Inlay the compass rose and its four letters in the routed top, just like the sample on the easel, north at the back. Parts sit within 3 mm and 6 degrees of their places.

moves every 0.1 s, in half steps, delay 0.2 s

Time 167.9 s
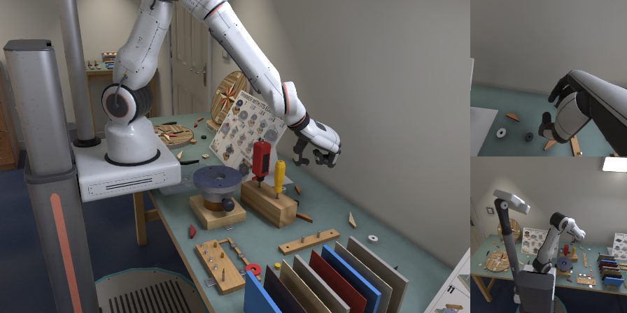C524 R573613494504597525599493509016t524541655i525593657m509562605r486557594l470556585e461484489

R569576445494520495500
R560568450494518495500
R551558457495516496500
R539546465496512498500
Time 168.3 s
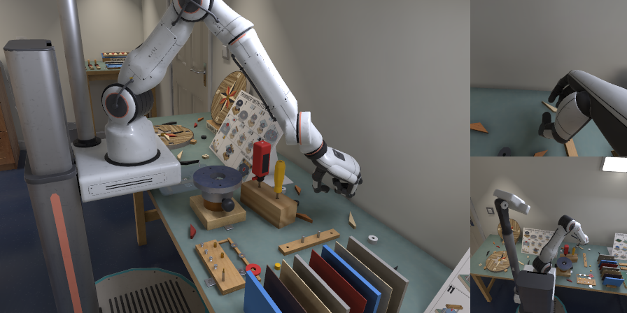C524 R588630482509597523600492495016t524541655i525593657m509562605r486557594l470556585e479495483

R530536474496508498500
R522522482498506497500
R515512490498504497500
R507504495
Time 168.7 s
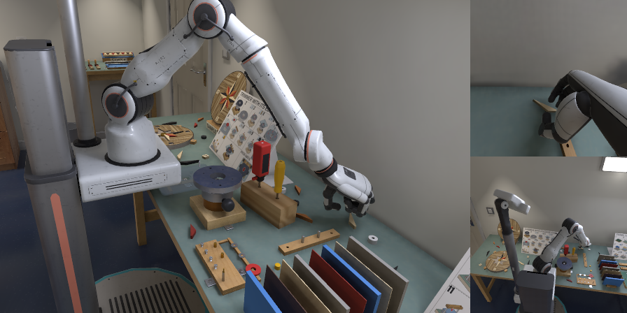C524 R596640475511597521599492488016t524541655i525593657m509562605r486557594l470556585e488504480

R503500500
hold
hold
hold
